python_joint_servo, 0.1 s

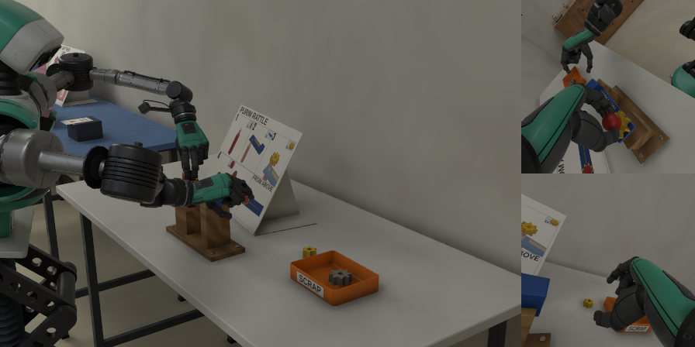R joints 100 42 -118 124 -9 -75 125, 548 -52 915, 64 22 -73, 76 -10 64, 35, tips 15 12 124, 15 81 125, 6 44 74, -10 40 66, -21 39 59. L joints 117 64 -112 107 124 -57 -53, 463 177 930, 1 1 -100, -10 99 1, 24, tips 15 -26 124, 23 -66 125, 6 -65 125, -10 -43 56, -22 -42 51. Torso joints 218. Base. Camera 235 -1553 1484, 23 92 -31, 97 -25 -2
right.servo_j([1.741, 0.725, -2.063, 2.159, -0.162, -1.306, 2.180])
right.gripper.move(0.035)
right.move_thumb(0.015, 0.012, 0.124)
right.move_index(0.015, 0.081, 0.125)
right.move_middle(0.006, 0.044, 0.074)
right.move_ring(-0.010, 0.040, 0.066)
right.move_little(-0.021, 0.039, 0.059)
left.servo_j([2.041, 1.121, -1.963, 1.875, 2.163, -0.991, -0.931])
left.gripper.move(0.024)
left.move_thumb(0.015, -0.026, 0.124)
left.move_index(0.023, -0.066, 0.125)
left.move_middle(0.006, -0.065, 0.125)
left.move_ring(-0.010, -0.043, 0.056)
left.move_little(-0.022, -0.042, 0.051)
torso.move(0.218)
base.move(0.000, 0.000, 0.000)

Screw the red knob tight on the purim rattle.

right.servo_j([1.734, 0.722, -2.066, 2.153, -0.169, -1.304, 2.186])
right.gripper.move(0.036)
left.servo_j([1.950, 0.956, -1.895, 1.658, 2.320, -1.288, -1.431])
left.gripper.move(0.010)
left.move_thumb(0.017, -0.044, 0.119)
left.move_index(0.022, -0.056, 0.122)
left.move_middle(0.006, -0.057, 0.122)
left.move_ring(-0.011, -0.044, 0.055)
torso.move(0.221)
